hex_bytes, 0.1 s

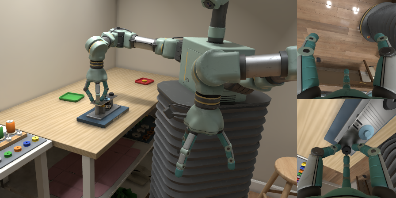R -207 447 1146, 0 100 0, 96 0 -27, 32, tips 0 -24 146, 21 12 147, -20 12 146. L 153 379 595, 0 100 0, -29 0 96, 142, tips 0 82 147, 71 -41 147, -71 -41 147. Base. Camera 555, 2 35 94, 100 -6 0

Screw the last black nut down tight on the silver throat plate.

8008028077F37FA552C5B800800800800800800800800800800800800800800800000800800800800800800800800800800800800
